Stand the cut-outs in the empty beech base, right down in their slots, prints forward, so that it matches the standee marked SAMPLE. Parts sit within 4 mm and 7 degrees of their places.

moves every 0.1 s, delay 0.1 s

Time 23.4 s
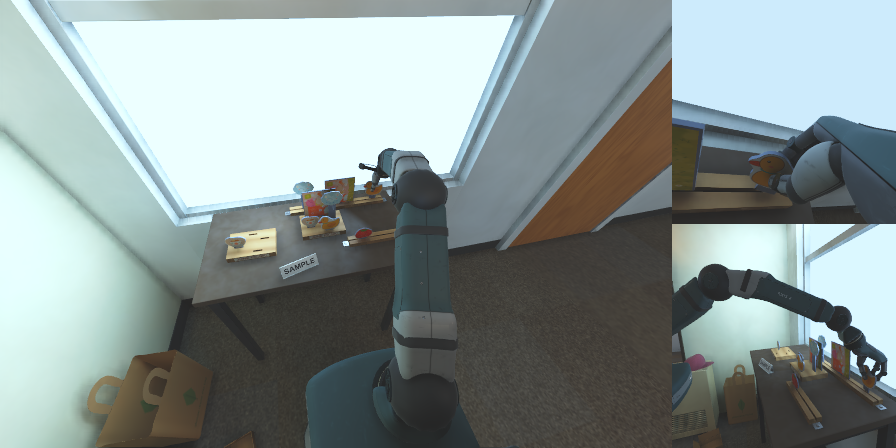C545 R542640452482598503530503595000t516539623i523553625m507556624e541563337

R498458495t501511497i498493497m499497499
R494452488500500501500
R487457475501501502500
R481469465501501502500
R476483457501500503500
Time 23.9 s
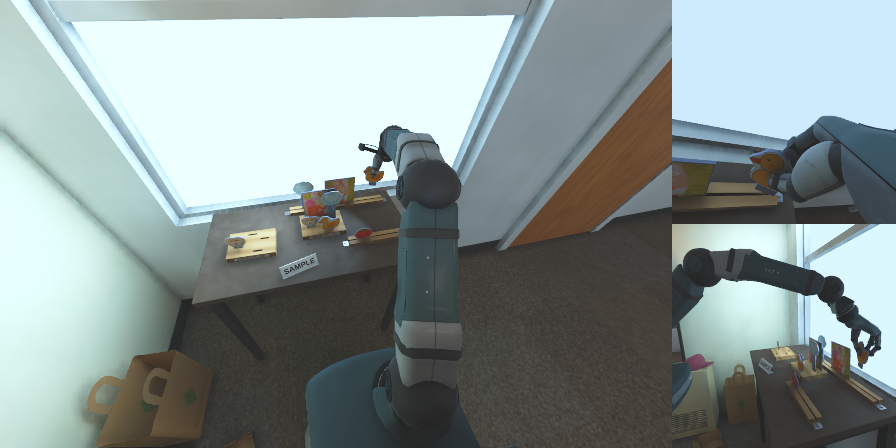C545 R537619442479598504531502595000t515540624i523553625m506557624e539550325

R475495453501500503500t500511496i499491497m500496498
R474504452501500503500
R473508452501500504500
R472509453501499504500
R470509453501498504500
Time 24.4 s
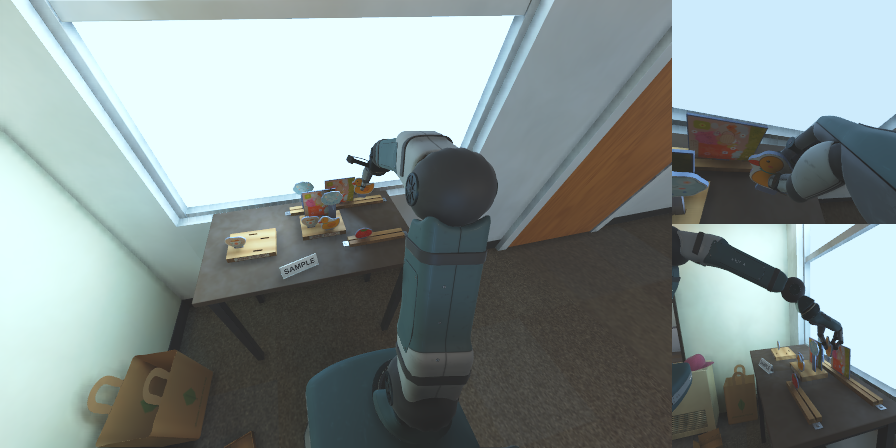C545 R523620418473596507531501595000t515539624i524552625m506557624e535536304

R468509455501498504500
R465510458501497504500
R461510461501496504500
R458510464500495504500
R455509468500494504500
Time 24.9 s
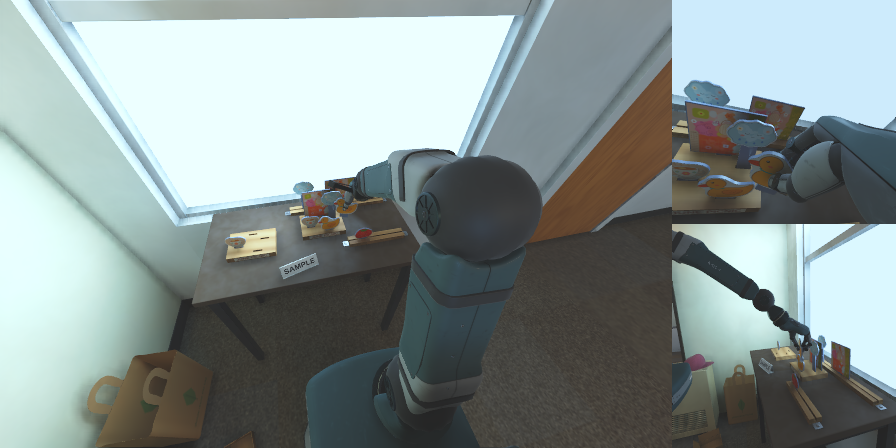C545 R505625396466594508525501597000t515539624i524552625m506557624e533531289

R452509472500493505500
R449509476500493505500
R447510479500492505500
R446510483500492505500
R445509487500492505500
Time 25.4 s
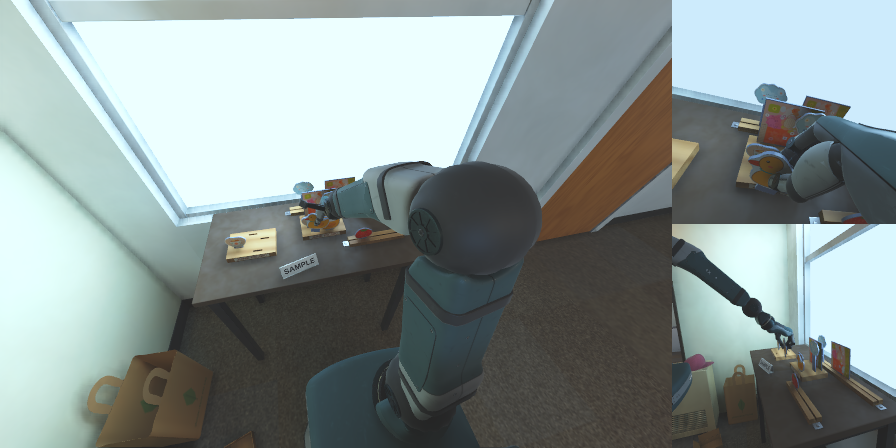C545 R480630384458591504512501599000t515539624i524552625m506557624e529531288

R444508490500493505500
R443509491500493505500i497492496m500497499
R443509492499493505500
R444509492499494505500
R446508492499494505500
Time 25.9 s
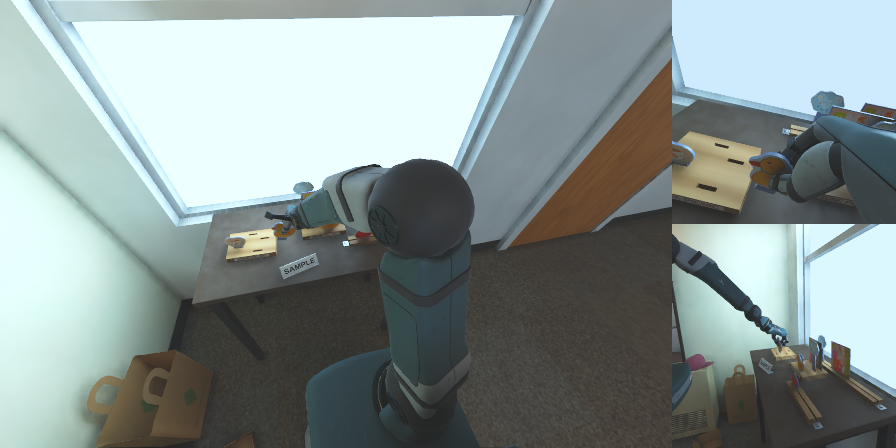C545 R451635379451587497499503600000t514539624i523552625m506557625e519535295

R450508493500495504500
R463510495500496503500
R477510497500498502500
R489506498
R496502499500500501500
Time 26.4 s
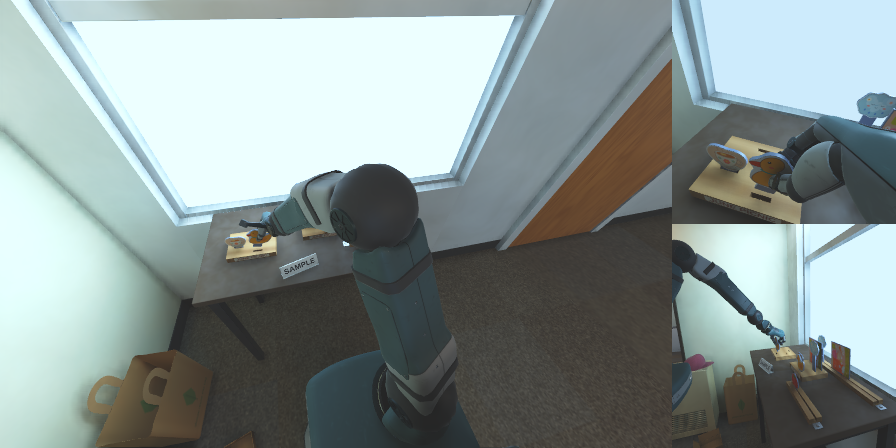C545 R435639377447585494493503600000t514539624i523552625m506557625e511539300

hold
hold
R497501499498502502500
R494502498496504504500
R493504498496505505500
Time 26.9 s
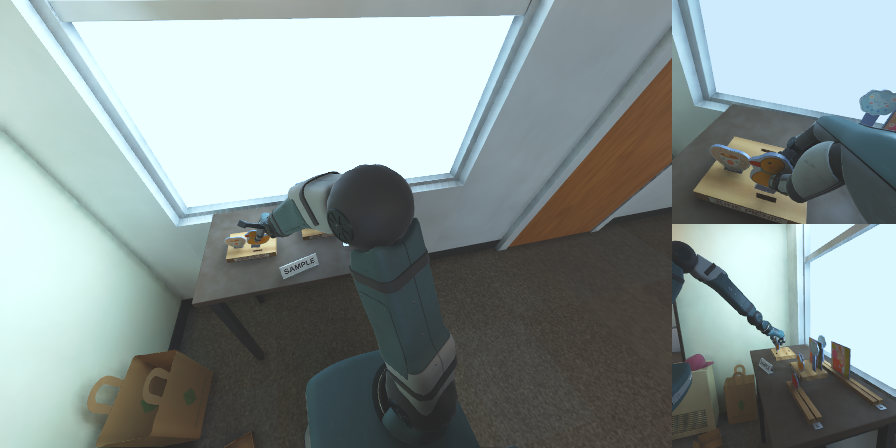C545 R433640377445583493496506600000t514539624i523552625m506557625e510539300

R493504498496505505500
R494503498496504504500
R495502499497503503500
R497504500
R498506500
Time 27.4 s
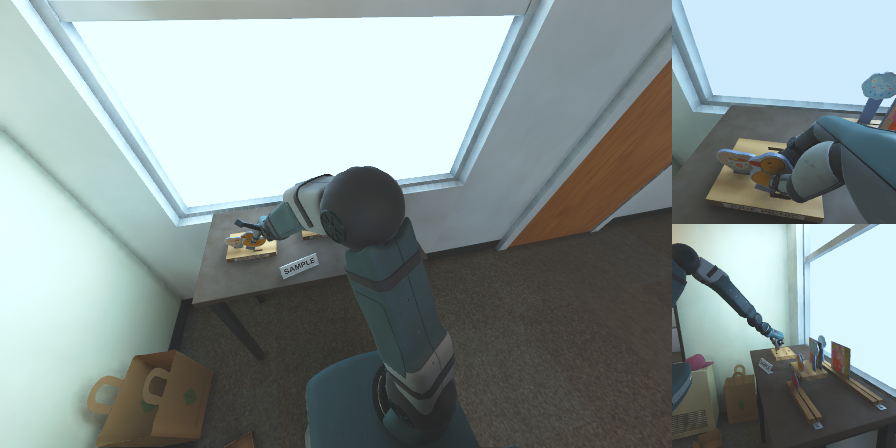C545 R430641376439579492502511599000t514539624i523552625m506557625e508541301

R499507500
R500506499
R498504499
R496502499499500501500
R495502499
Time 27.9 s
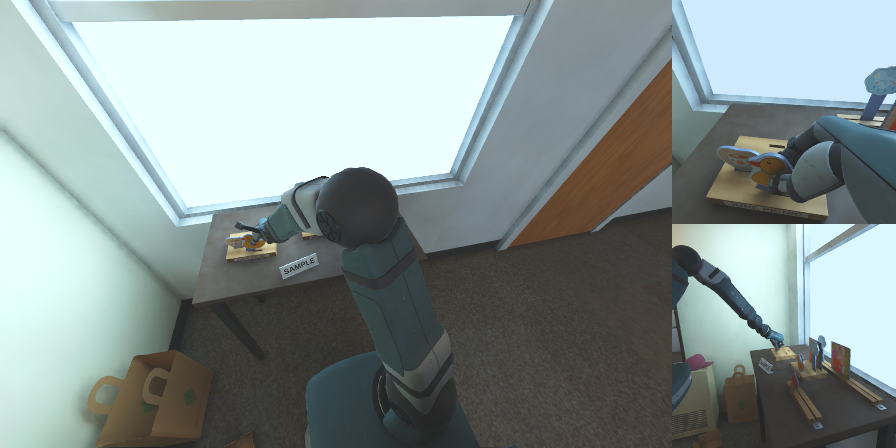C545 R429643376438578492502511599000t514540624i523552624m506557625e507541302

R495502499
R495502498500500501500t500511496i498491496
R495503498
R495503498499500501500
R495503499
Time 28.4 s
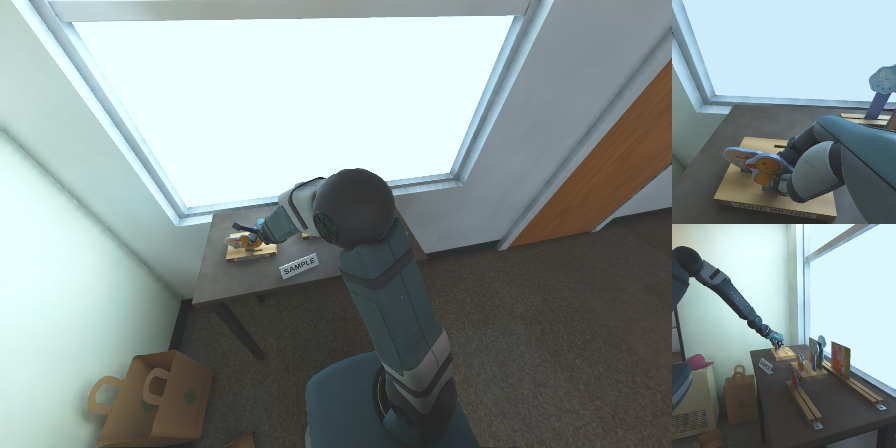C545 R427643375437577492502512599000t513540624i523551624m506557625e506542303

R495503499
R496503499500500501500
R500500499500500500500
R504497500
R507495501500500499500t503510496m500497499
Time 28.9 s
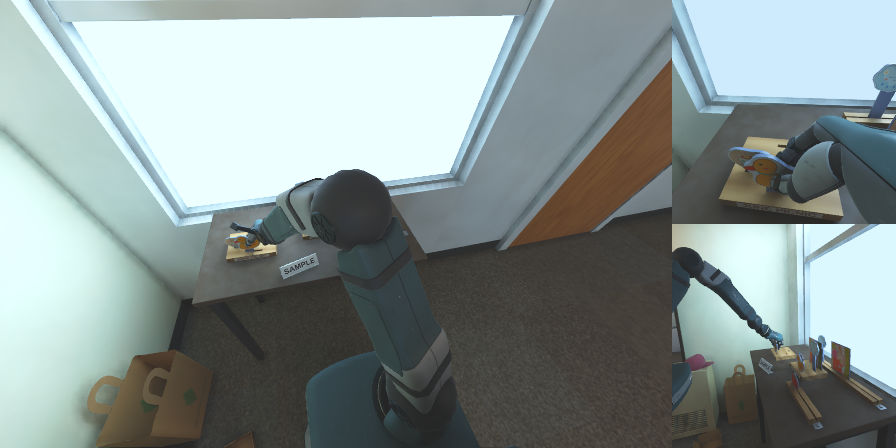C545 R426643375437577492502512599000t512540624i523551624m506557625e506542302

R508493502501500499500
R510491502500501499500
R513490503500502499500
R513494502
R510499502
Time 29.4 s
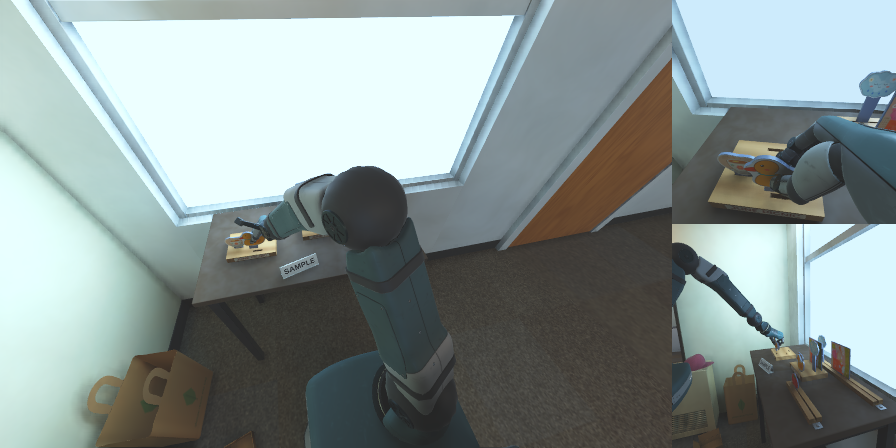C545 R432639376438578493504512599000t513539623i522551624m507557625e510539300

R505502501500501500500
hold
R500500500t504511497
hold
hold
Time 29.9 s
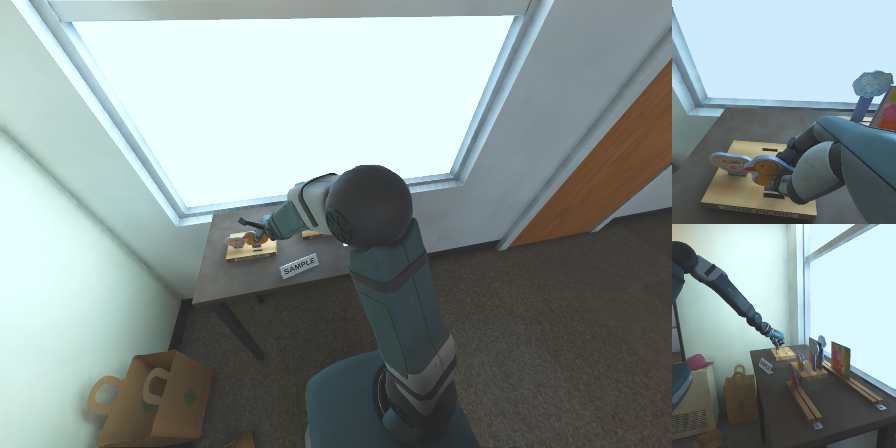C545 R433640376438578494505512599000t513539624i522551624m507557625e510539300

R500502500497502501500
R500505500495505501500
R500506500496504501500
R500506500
R501505500
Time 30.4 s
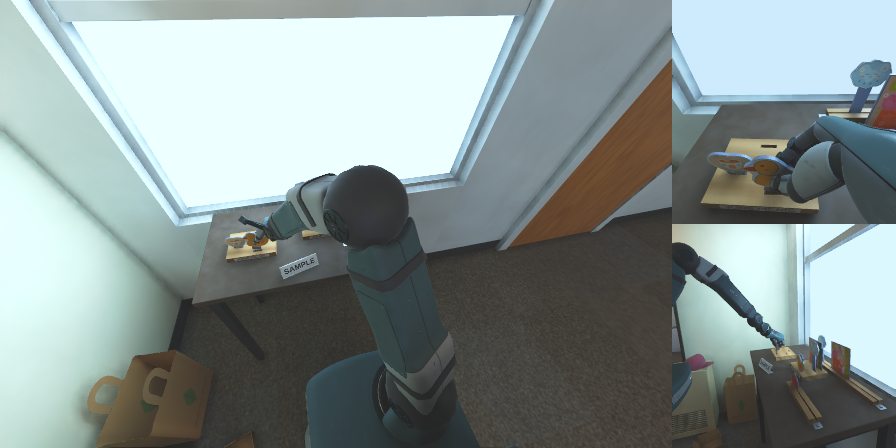C545 R433642376437577492509517598000t513539624i522551624m507557625e509540301

R501506500
R500506500500500500500t505511496
R499506500
R498505500
R498505500
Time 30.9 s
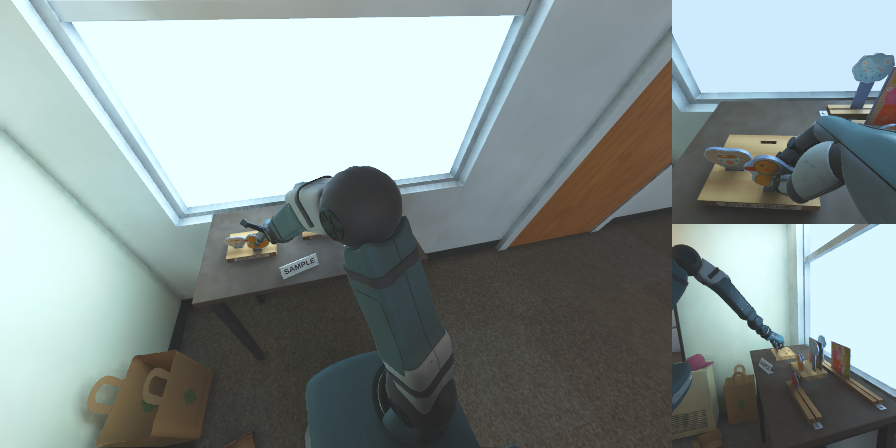C545 R433645376437577492509517598000t513539624i522551624m507557625e508541303

R497504500500500501500
R496503499
R495502499500500501500
R496502499
R497502499
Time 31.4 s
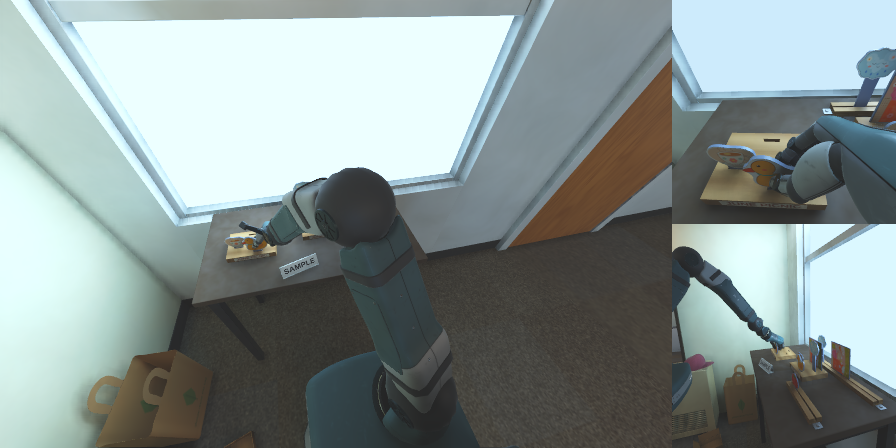C545 R431647376436576492508517598000t513539624i523551624m507557625e507542304

hold
hold
hold
Rt503505498i499496498m500498499
Rt500501500i500499500m500499500
Rt500498500i500502500m500502500
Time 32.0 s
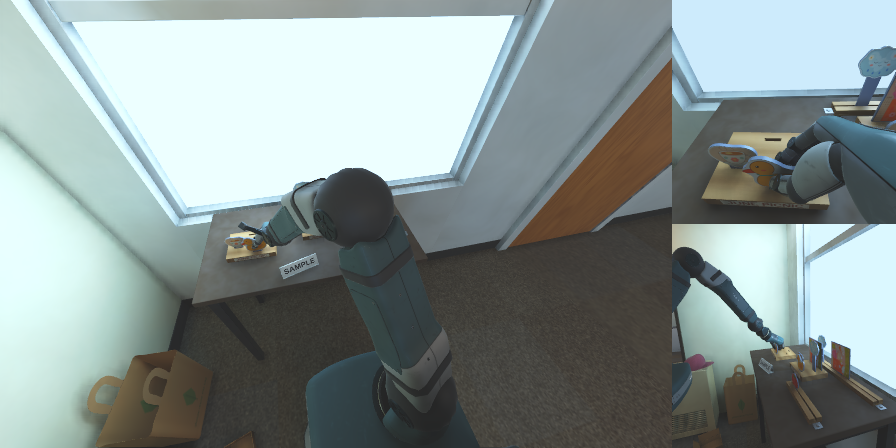C545 R431647376436576492508517598001t513538624i523551624m507557625e506542304

Rt500496500i500504500m500505500
Rt501490500i501511500m500511500
Rt502485500i501518500m500513500
Rt502488500i501514501m500509500
hold
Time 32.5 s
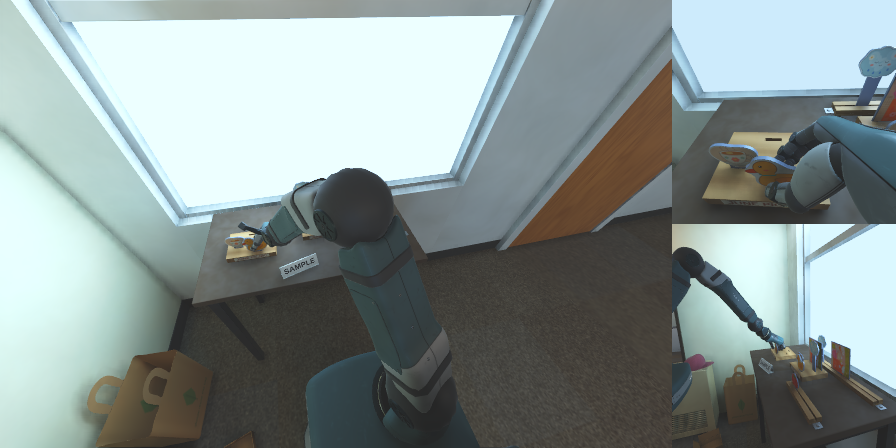C545 R430647376436576492508517598029t515525624i524568625m507570625e506542304

Ri500503501
hold
Rt500500501
hold
R500492500
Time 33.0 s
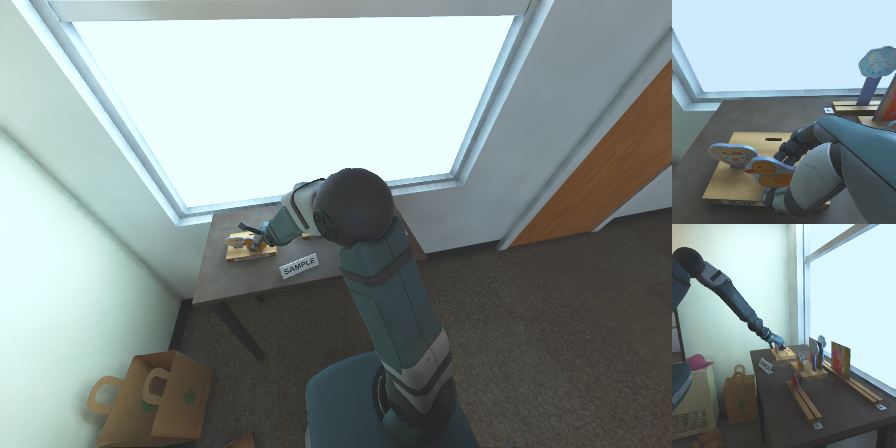C545 R430647376436576492508517598033t515522624i524571626m507571625e506542304

R500479500
R503468506
R510465515501501498500
R518467527501502497500
R524473536502503495500
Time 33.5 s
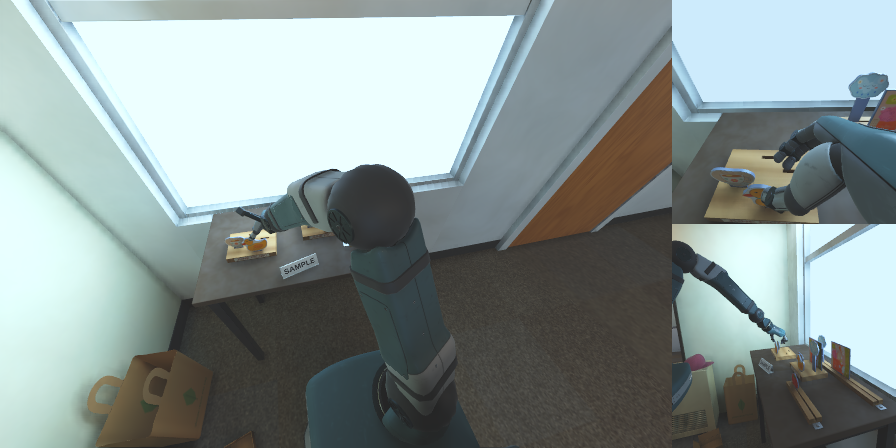C545 R434632382437578494510516598033t515523625i524571626m507571625e512538300

R528477542502503494500
R529478544502502494500
R530478544503502494500
R530478545502502494500
R531479545502502494500
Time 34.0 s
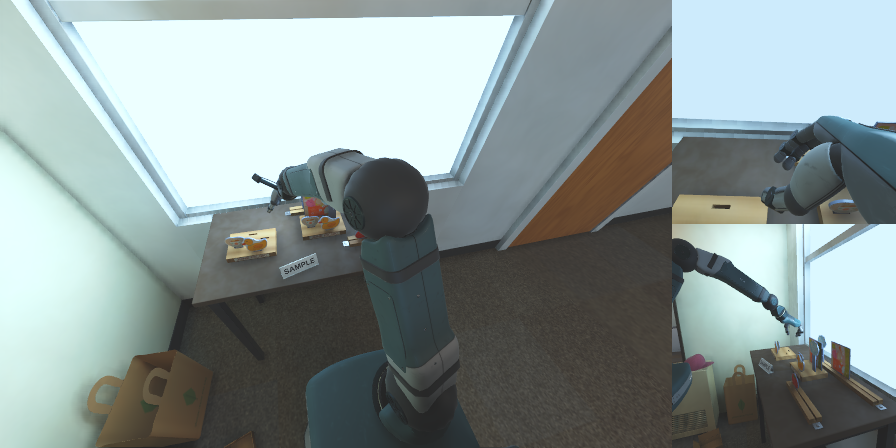C545 R449621404446584499516511598033t515523625i524571626m507571625e516540305

R530478545502501494500
R530479544502501494500
R530480544501501494500
R530487543501501494500
R528497541501500494500
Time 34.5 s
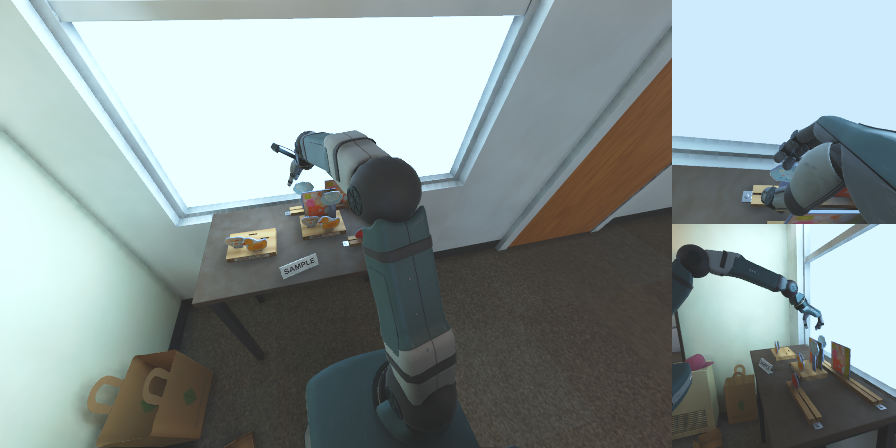C545 R464611427456590502519507598033t515523625i524571626m507571625e518546317

R522508532501500496500
R512517518
R505516506
R502509501
R501502500500500500500
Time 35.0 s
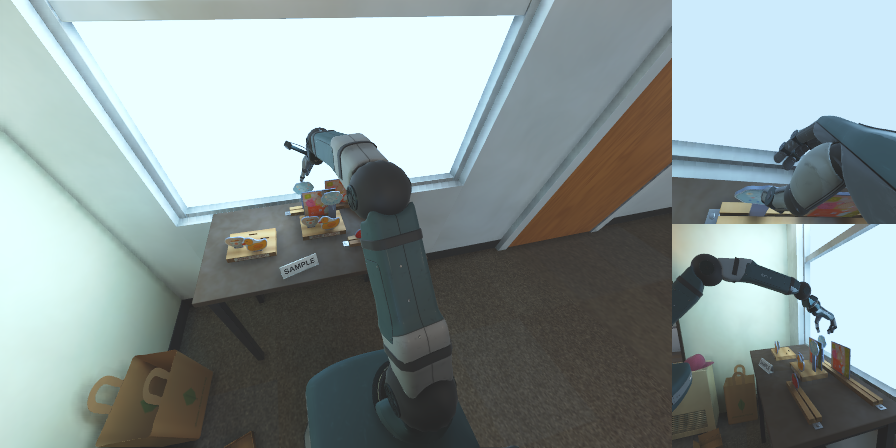C545 R470617436459591503519506598033t515523625i524571626m507571625e518551323

hold
hold
R500512500t500506500i500494500m500496501
R499524499500499500500
R496529499t500506500i500494500m500495500
R495524499500499500500t500505500i500494500m500494500
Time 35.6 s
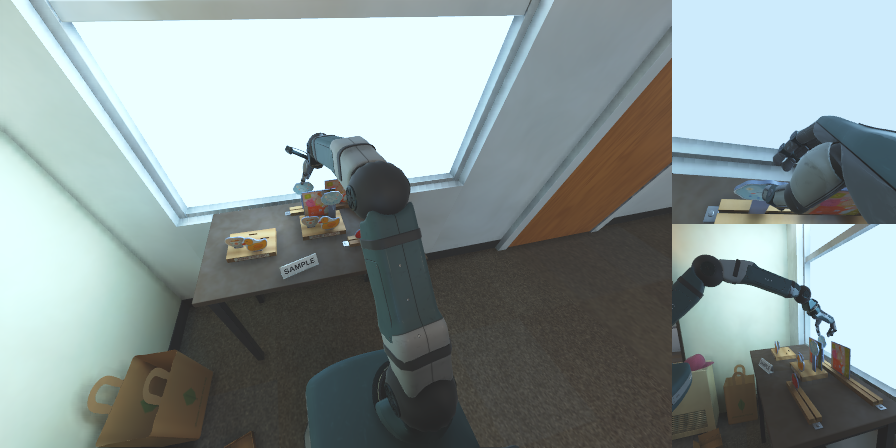C545 R470623435460591502518506598024t515528625i524566626m507568626e517553325

R497514499t500505500i500494500m500494500
Rt500505500i500494500m500494500
Rt500505500i500494500m500494500
Rt500505500i500494500m500494500
Rt500505500i500493500m500494500
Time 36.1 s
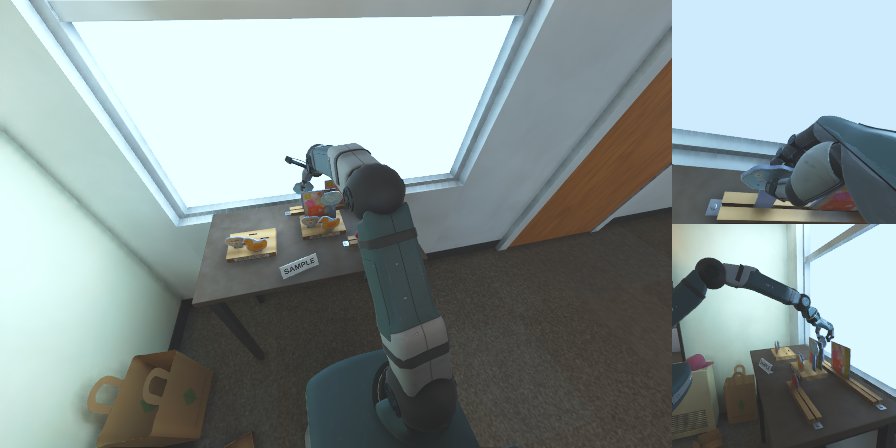C545 R469628435460591502518506598008t515535625i524557626m507559626e517554326

Rt500506499i500494499m500494499
Rt500505498i499497498m499497498
Rt501510496i499497498m499495497
Rt502516494i499496498m499492496
Ri499495498m499491496
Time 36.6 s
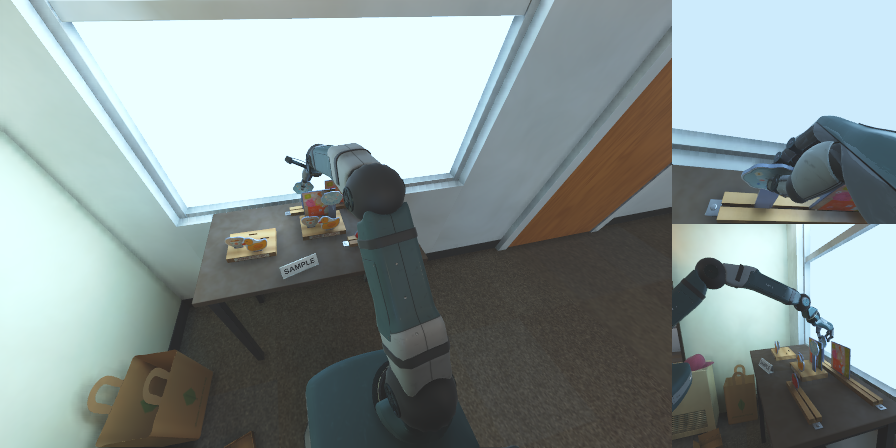C545 R469628435460591502518506598001t515538624i523551625m507557626e517554326

Ri499494498
Rm499490495
hold
R501498500i498495498
R501489500
R498481499
R485481492501498501500
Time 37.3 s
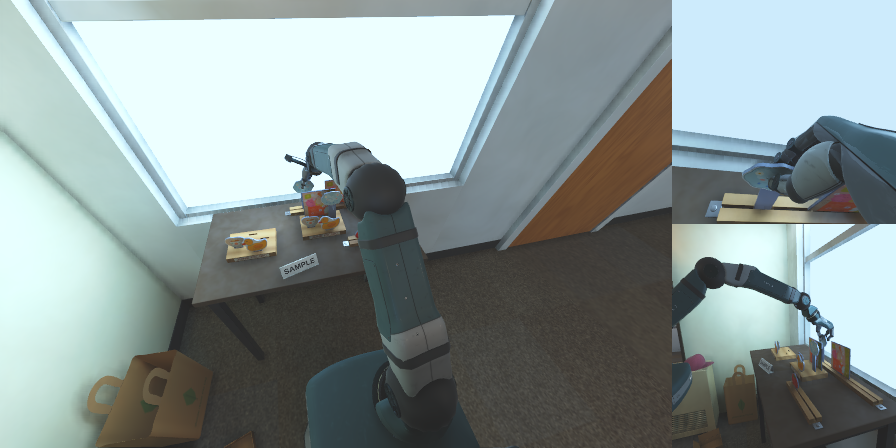C545 R468624435459591502518506598000t515538624i523551625m506555625e517553325

R471488484502495501500
R460493476502493501500i498493497m500494497
R456496470502493502500
R457497464502493502500
R461497459501493502500
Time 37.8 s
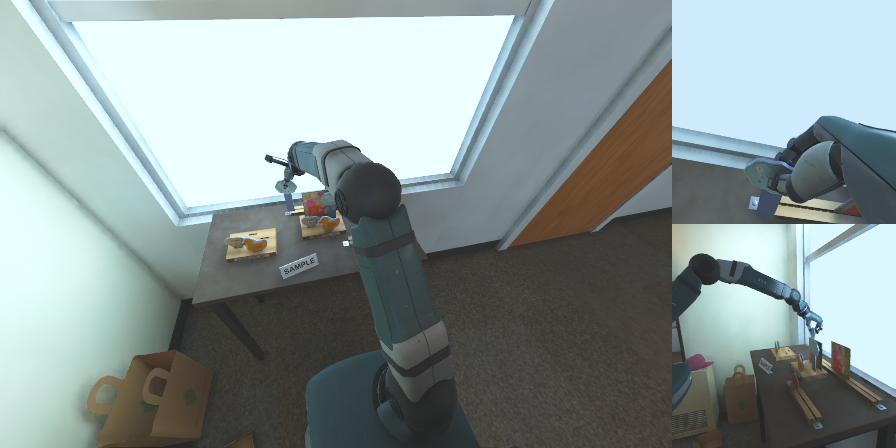C545 R450620422457590501506502600000t515538624i523552625m507554624e512548318

R466496454501493502500
R472496451502493502500
R479497449502494502500
R485498451501494502500
R491502462500496502500
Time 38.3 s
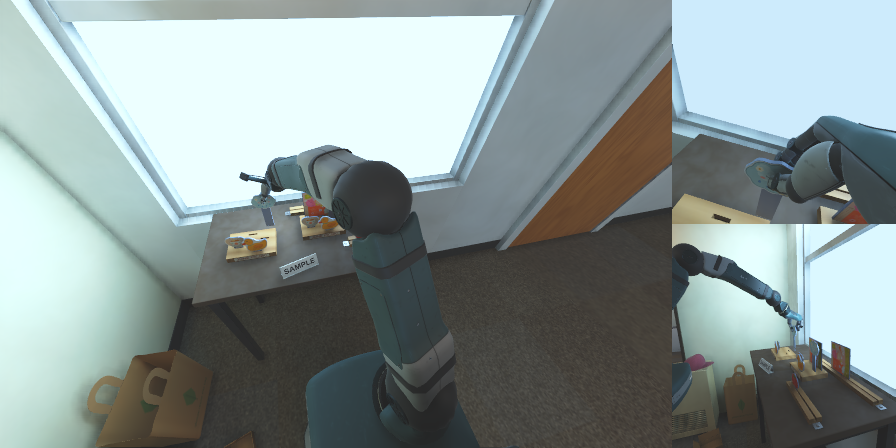C545 R437619398453588498494499600000t515538624i523552625m507554624e513540303

R495506476500498501500
R497506488
hold
hold
Rt501515494i499493497m499495498
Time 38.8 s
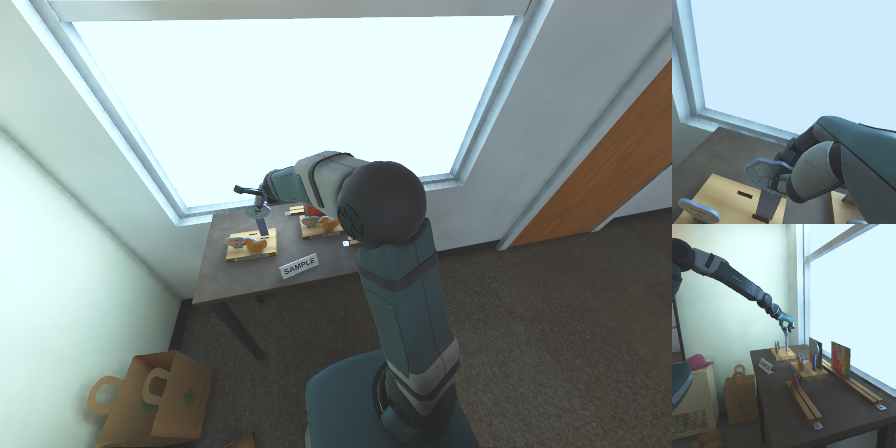C545 R436620391452588497492499600000t515538624i523552625m507554624e514538300

hold
R500500500500500500500
Rt502514495
hold
hold
Rt501514495
hold
R500499500
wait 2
R500500500
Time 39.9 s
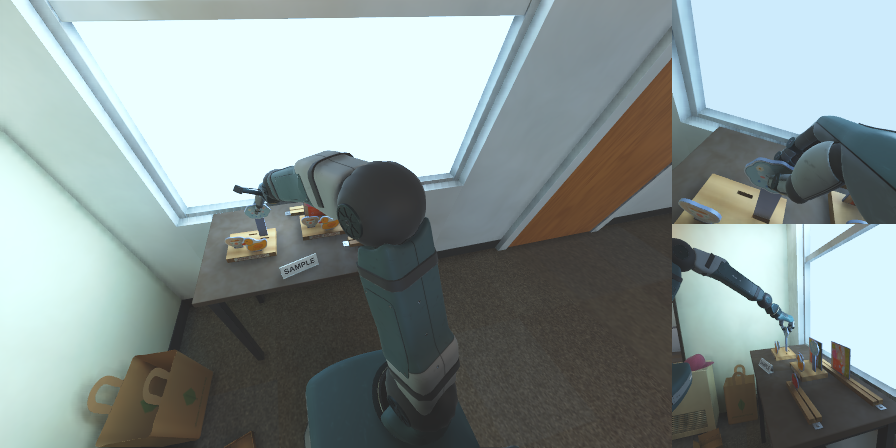C545 R436620391452588497492499600000t516539624i524552625m507554625e514538300

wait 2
R501501500
R503503500500502502500
R504504501500503503500
R503504501
R502504500
R501505500
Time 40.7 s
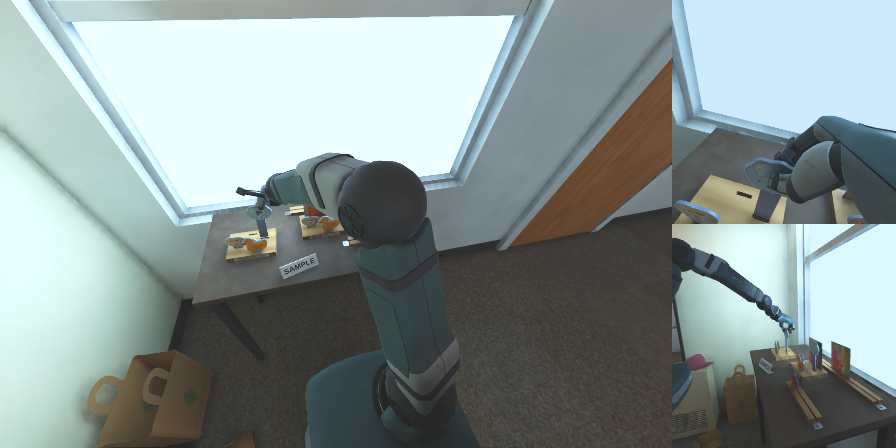C545 R437622391450587498495499600000t516539624i524552625m507554625e514538300

R501505500
R500505500
R500504500
R498504500
R497503500499500501500
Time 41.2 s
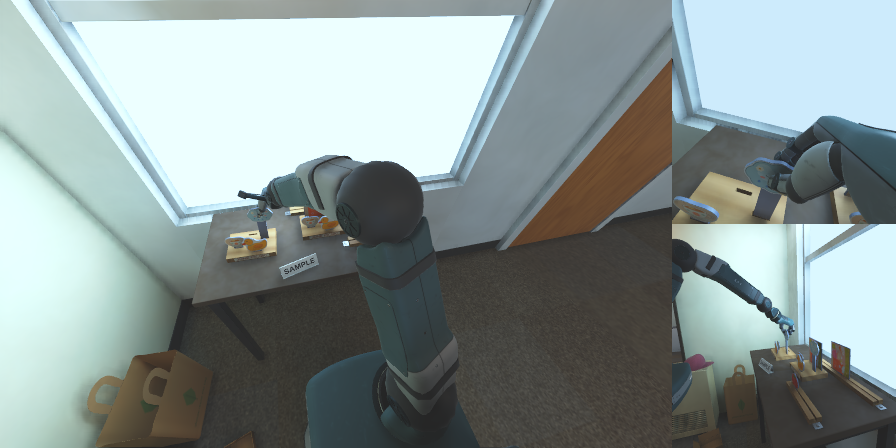C545 R436625391450587498495499600000t516539624i524552625m507554625e513539301

R495503499
R495503498
R495503499500500501500
R497503499
R498503499500500501500
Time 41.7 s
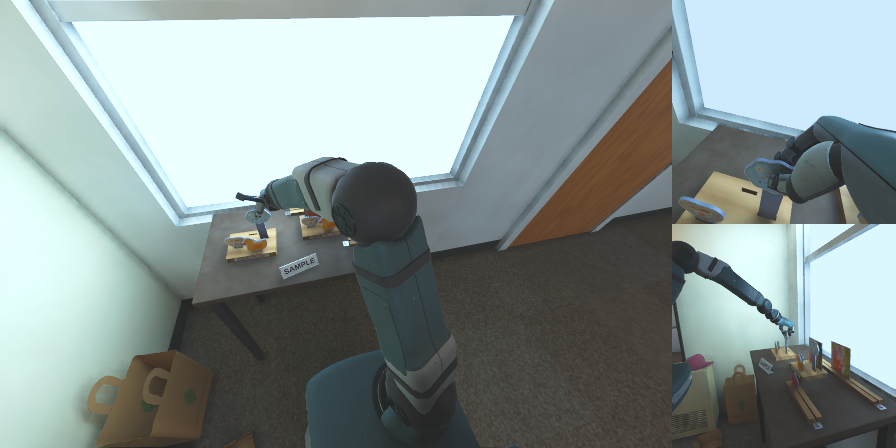C545 R434626391449586498495500600000t516539624i524552625m507554625e512540302

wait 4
R499500500
hold
R499500499
hold
hold
hold
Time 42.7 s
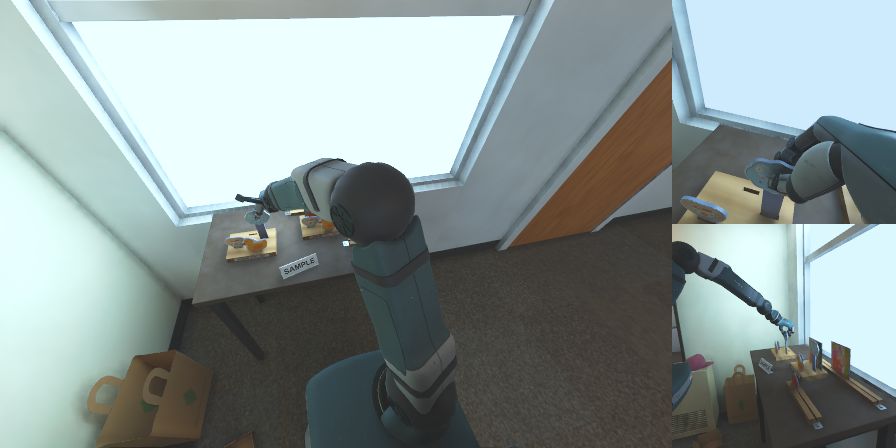C545 R434627391448586498495500600000t515539624i524552625m507554625e512540302

Rt501507498i499496499m500497499
Rt500499500i500499500m500499500
Rt500498500i500502500m500502500
Rt500496500i500505500m500504500
Rt500493500i501510500m500509500
Ri500510500
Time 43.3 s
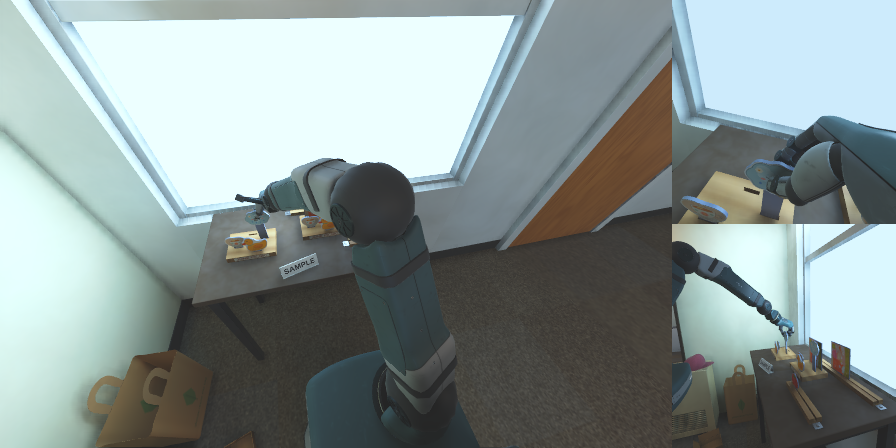C545 R434627391448586498495500600009t515534624i524557625m507559625e512540302

Rt500496500
Rt500499500
hold
hold
hold
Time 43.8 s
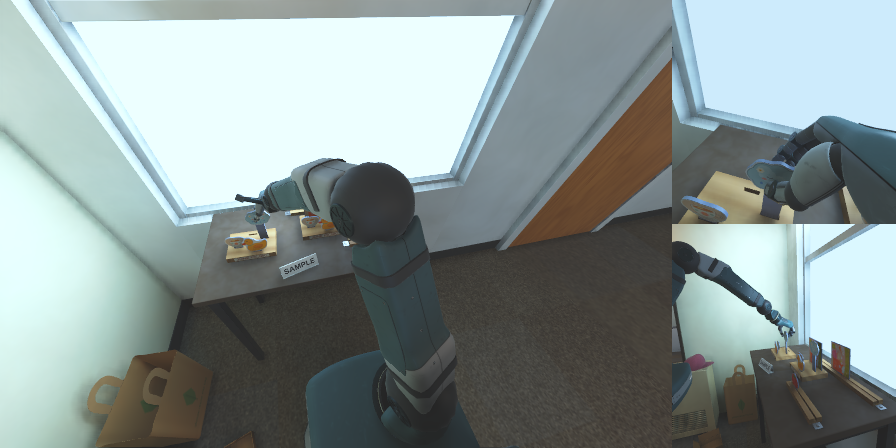C545 R434627391448586498495500600019t515530624i524564625m507564625e512540302

hold
hold
hold
hold
R500487500t500496500i500503500m500504500
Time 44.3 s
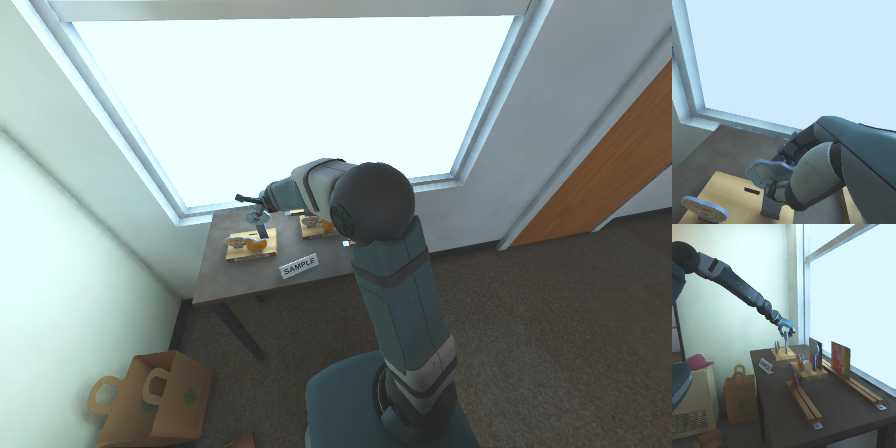C545 R434627391448586498495500600019t515530624i524564625m507564625e512540302

R502475502t500493500i500507500m500507500
R510471508500502499500
R520476516499503498500
R531485524499505497500
R538492529499506496500
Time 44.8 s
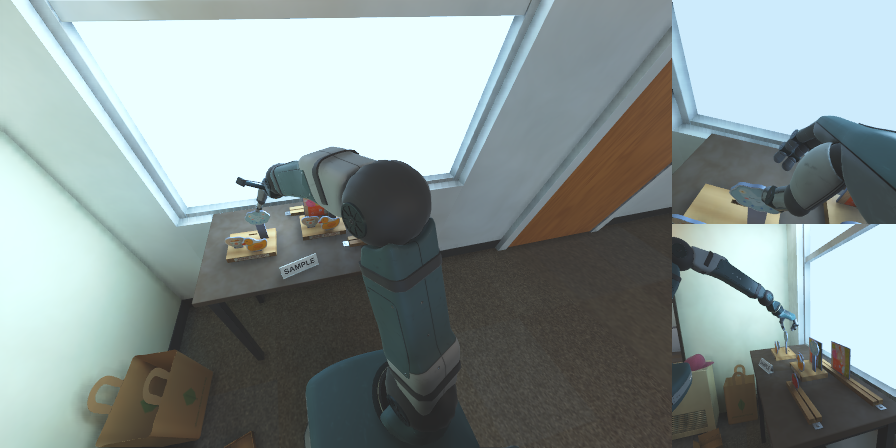C545 R441615397451587499499501600032t515523624i524571625m507570625e516538300

R542497532499506495500
R543498533499506495500
R543498533498506496500
R543497533498506496500
R543497534498506496500
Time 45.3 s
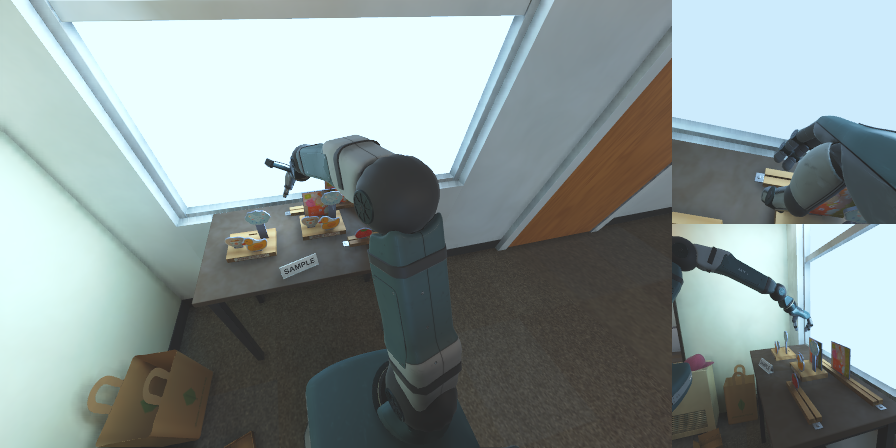C545 R463614413458591501510503599032t515523624i524571625m507570625e520540307

R544498533498506496500
R544497533498505496500
R543497533498505496500
R543498533498505496500
R543499532498505496500
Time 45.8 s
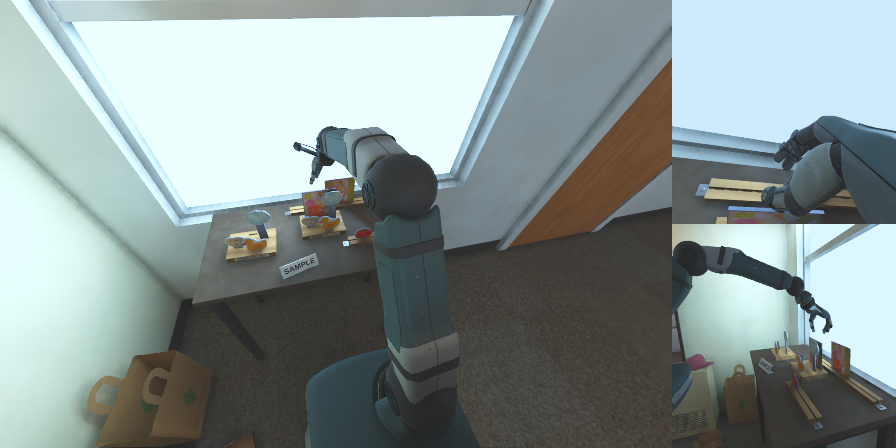C545 R485613430464593501520507598032t515523624i524571625m507570625e524545317

R540501530498504497500
R536504527498504497500
R527509520
R516512512499501499500
R507508505
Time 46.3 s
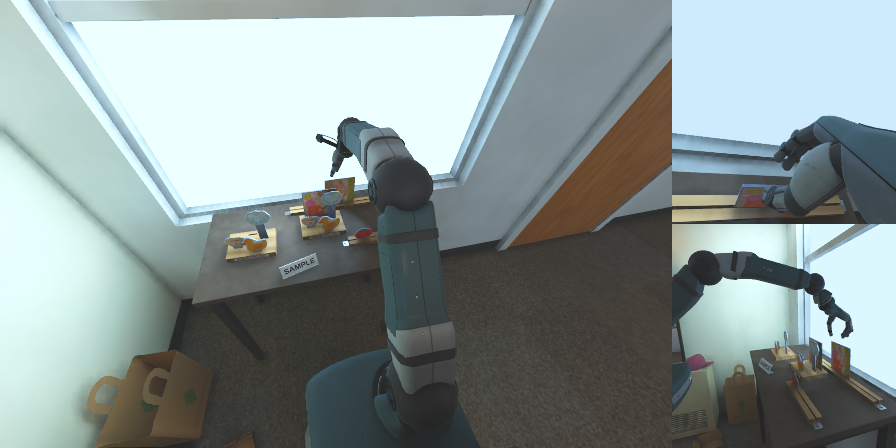C545 R500616442468595500526509596032t515523624i524571625m507570625e527552327

hold
hold
hold
R498511500t500506500i500495500m500495500
R497522499
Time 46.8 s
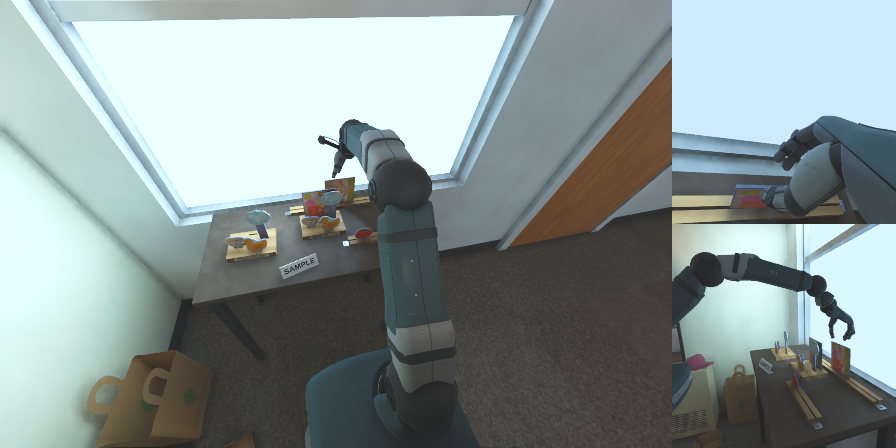C545 R501618443468595500526509596031t515524624i524570625m507570625e527553328

R496526499i500495500m500495500
R496521499t500505500i500495500m500495500
R498512500i500495500m500495500
Rt500504500i500495500m500495500
Rt500504500i500495500m500495500
